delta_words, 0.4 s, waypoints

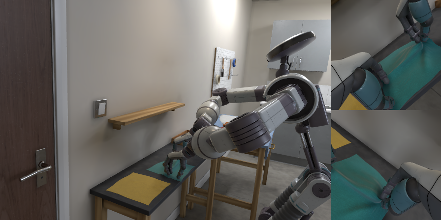R 125 585 1491, -2 100 1, -93 -2 37, 0, tips 21 49 152, 31 65 154, 6 64 154. L 84 607 1297, -10 99 8, 79 13 -60, 35, tips 22 -28 154, 30 -84 155, 6 -83 155. Base. Camera 1437, 1 19 98, 100 -6 0

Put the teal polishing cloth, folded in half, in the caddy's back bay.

R down 1t504526489i498483492m501492496 L left 54 up 5 away 30 tipnear 4 cw 3 tipright 5 close 5t499496500i500500500m500500500 B500500500
